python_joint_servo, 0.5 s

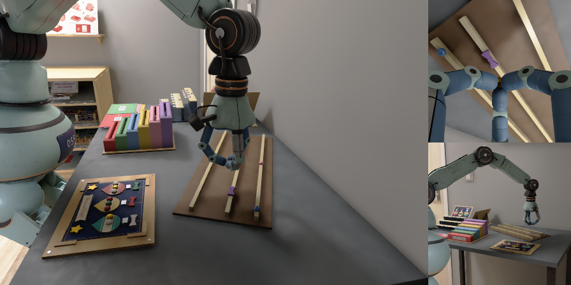R joints 38 47 70 7 56 -137, 474 -385 76, 0 0 -100, -10 99 0, 6, tips 0 -11 133, 9 5 133, -9 6 132. Torso joints 257. Base. Camera 349 -848 336, 18 90 -40, 98 -19 2
arm.servo_j([0.661, 0.824, 1.218, 0.114, 0.979, -2.391])
arm.gripper.move(0.006)
arm.move_thumb(0.000, -0.011, 0.133)
arm.move_index(0.009, 0.005, 0.133)
arm.move_middle(-0.009, 0.006, 0.132)
torso.move(0.257)
base.move(0.000, 0.000, 0.000)

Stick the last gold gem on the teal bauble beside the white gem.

arm.servo_j([0.841, 0.701, 1.528, 0.156, 0.814, -2.574])
arm.gripper.move(0.000)
arm.move_thumb(0.000, -0.007, 0.129)
arm.move_index(0.005, 0.002, 0.129)
arm.move_middle(-0.005, 0.003, 0.128)
